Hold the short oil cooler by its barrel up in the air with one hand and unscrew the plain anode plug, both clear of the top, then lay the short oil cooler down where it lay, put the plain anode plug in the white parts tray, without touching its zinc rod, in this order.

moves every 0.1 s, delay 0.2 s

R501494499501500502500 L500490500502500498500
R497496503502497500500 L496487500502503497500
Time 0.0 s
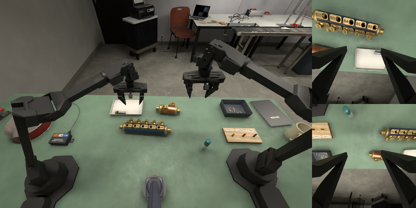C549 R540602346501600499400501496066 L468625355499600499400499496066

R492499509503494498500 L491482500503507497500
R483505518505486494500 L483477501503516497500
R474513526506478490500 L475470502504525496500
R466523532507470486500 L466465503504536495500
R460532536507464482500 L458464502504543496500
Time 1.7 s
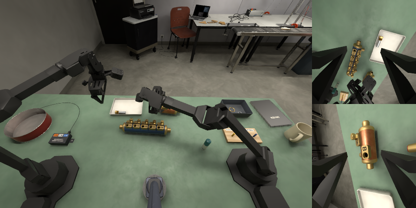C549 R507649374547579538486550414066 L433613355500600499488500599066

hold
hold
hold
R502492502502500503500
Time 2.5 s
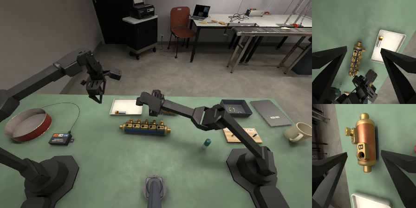C549 R507655375548579539488550414066 L433613355500600499489501599066

R513516515502500503500
R511515517
R508510516
R505505513502500502500
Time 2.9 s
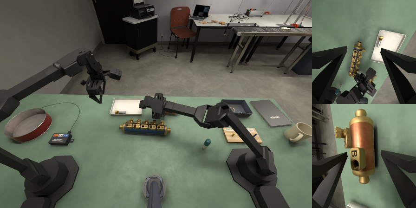C549 R512664377547579539489550414066 L433613355500600499489501599066

R503502509
R502500506
hold
hold
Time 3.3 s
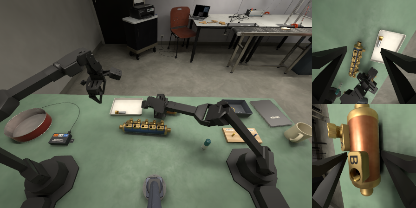C549 R513667381546579540488550414066 L433613355500600499489501599066

hold
R501497503501500501460
R501497503501500501460
R501496503501500501460
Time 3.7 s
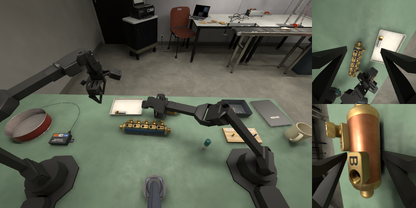C549 R513667381546579540488550414066 L433613355500600499489501599066

R500495502501501501460
R500495503501500501490
R500495503501500501490
R500495503501500501490
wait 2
R495477505503500504500 L503490500503505497466
R491462507505499507500 L510491503503512497500
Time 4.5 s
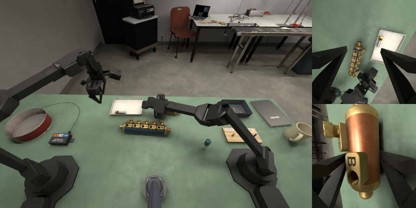C549 R514668381546579540488550414054 L433613355500600499489501599066

R490455509506498507500 L518489507505523495500
R490450513508496506500 L526487511506533494500
R490444519510494505500 L533485515508543494500
R490439525513491503500 L538482517510551493500
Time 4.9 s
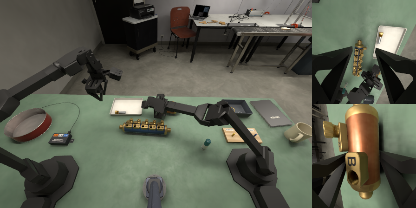C549 R513667381545580541489550414054 L436612356503600502510498600036

R490434530516489501500 L540480518513556493500
R490431533518487499500 L540480518514558494500
R490430534519485496500 L541480517516558495500
R490430533520484495500 L541480516517558496500
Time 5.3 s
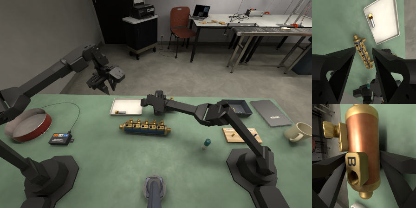C549 R511660388544574552501557418054 L447608361512599508563486576032

R485432528520483494500 L542479515518558497500
R479435521519482494500 L541480514519557497500
R472437510518481495500 L539481512520554498500
R466442500517481496500 L536484510519550498500
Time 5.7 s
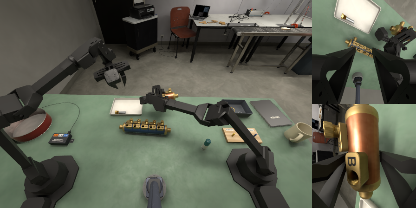C549 R509650396541560568522567428054 L459603366522597514595476519032

R459446487515481498500 L532490509517541498500
R454449477514480499500 L527497507514531498500
R449450468513479500500 L521508506509519499500
R447451462512479501500 L516516505505511500500
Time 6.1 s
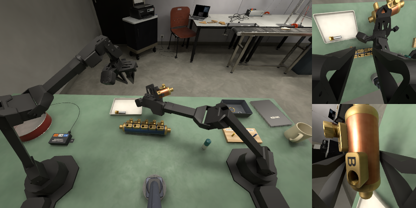C549 R500645395533550580538571440054 L467601368529594518593477471032

R449452458512480501500 L511522504
R453452458511481502500 L509525503
R459453462511483503500 L508522503
R466455467510486504500 L507519503
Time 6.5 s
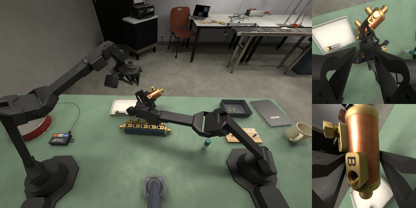C549 R485641383517543589552573455054 L472606370532593519588479458032

R475458476508489504500 L506514502
R483461483507492504500 L505509501
R492465492
R498468498505498503500 L502501500
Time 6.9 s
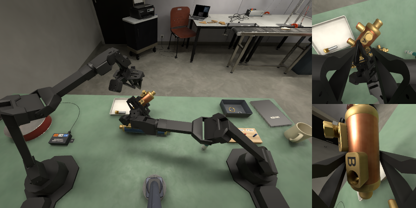C549 R475639373504539592558574466054 L474613371531593519588479458032

R501468501
hold
hold
hold
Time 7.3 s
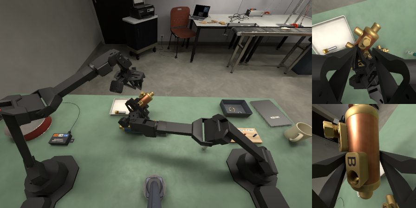C549 R474639371502538593560574468054 L475614371532593519588479458032

L502500500499495498500
L503501500496487497500
L504502501493475494500
L506504501490465491500
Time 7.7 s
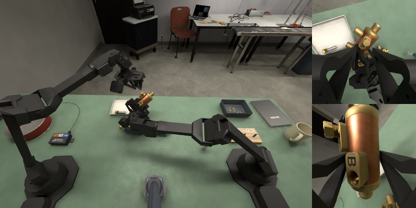C549 R474640371502538592560573468054 L475614372532593519590477462032

L507505502488457489500
L508507503487453488500
L508508503487454488500
L508509503488458489500
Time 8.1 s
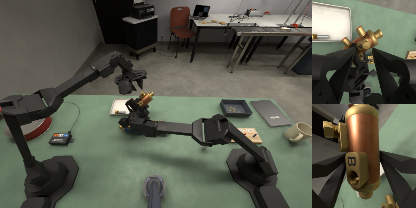C549 R474640371502538592560573468054 L476616372532592521594467500032

L508510502491468491500
L508510502494479494500
L507510502497489496500
L507509502499495498500
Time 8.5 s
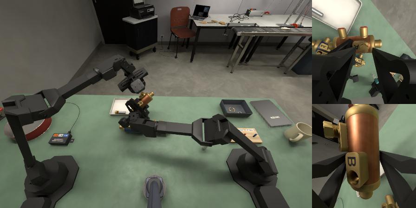C549 R474640371503538592560573468054 L479620373532592523579460547032

L505507502
L504505502
hold
hold
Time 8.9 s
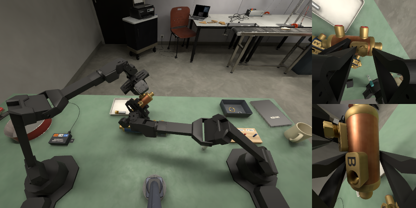C549 R474640371503538592560573468054 L480623374532592523576460551032

hold
hold
L501492500502500498493
L501487500502500498468
hold
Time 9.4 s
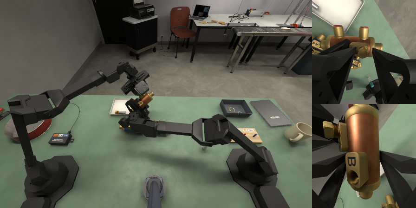C549 R474640371503538592560573468054 L480623374532592523576460551032

L500486499502500498500
L501486499502500497500
L501486499501498496500
L501486500497487494500
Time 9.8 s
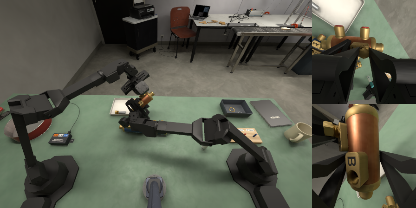C549 R474640372503538593560574468054 L480623374532592523576460551017

L502486500492472490500
L502485499486455485500
L502485499481443482500
L502485498479437480500
L502485498478435479500
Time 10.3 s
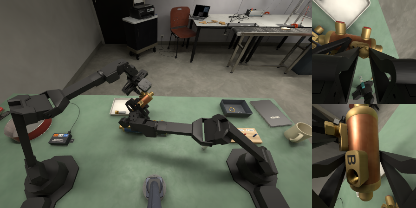C549 R474639371503537593561573469054 L480623375532592524552462577017

L502485499478434479500
L502485499478434479500
L502485499478434479500
L502485499478434479500
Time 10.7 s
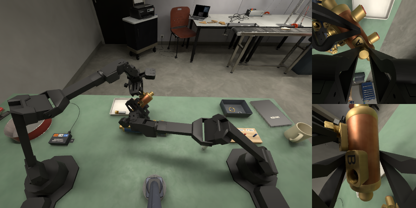C549 R474639371503537593561573469054 L480623375532592524488479597017

L502485499478433479500
L502485500478433479500
L501485500478434479500
L501485500478434479500
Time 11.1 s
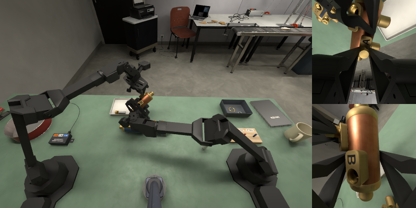C549 R474639371503537593561573469054 L480623374532592523422511562017

L501485500478434479500
L500485500478433479500
L500485500478433480500
L500485500478433480500
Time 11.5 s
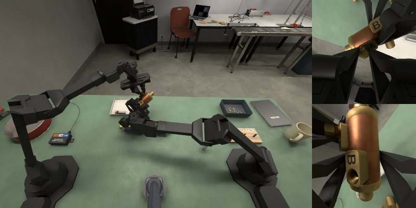C549 R474639371503537593561573469054 L480623374532592523410538476017

L500485500478434480500
L500485500478434480500
L500485500478434480500
L499485500478435480500
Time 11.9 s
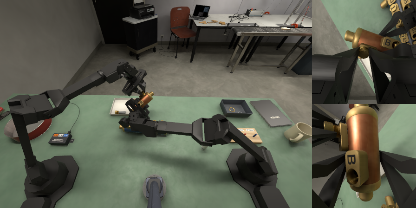C549 R474640371503538593561573469054 L480623374532592523462535414017

L500485500481442482500
L500484500484451484511
L500484500490468489500
L500484500496483493500
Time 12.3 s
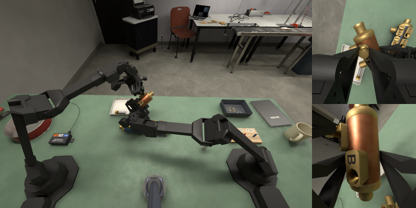C549 R474640371503538593561573469054 L480623374532592523534512407017

hold
L500484501503500497500
L500484501507511500500
L500484501512525504500
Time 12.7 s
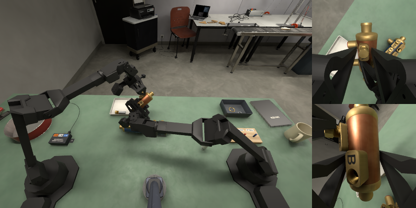C549 R474640371503538593561573469054 L480623374532592523553503415028

L500484500518542509500
L499484500522554512500
L500484500524561514500
L500484499525563514500
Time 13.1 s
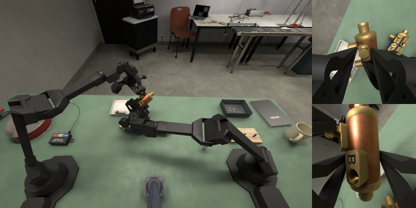C549 R474640371503538593561573469054 L480623374532592523525516404028

L500484500526564514500
L500484501526564514500
L500484501526565514500
L499485500526564515500
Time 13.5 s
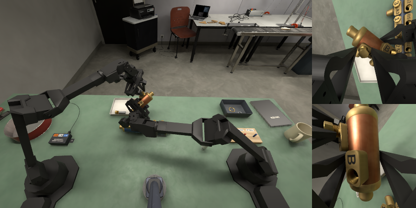C549 R474640371503538593561573469054 L480623374532592523453537420028

L500485500526564515500
L500485500526564515500
L500485500526564515500
L500485499526565515500
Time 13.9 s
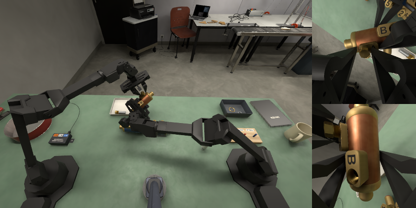C549 R474640371503538593561573469054 L480623374532592523408536485028

L501485499526565515500
L501485499526565515500
L501485499526564515500
L501485499526564515500
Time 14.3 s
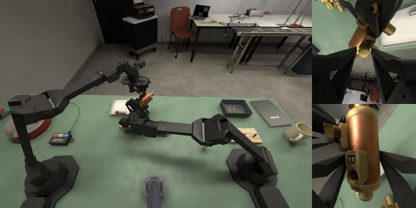C549 R474640371503538593561573469054 L480623375532592523416517551028

L501485499526565515500
L501485499526565515500
L501485499526565515500
L501485499525565515500
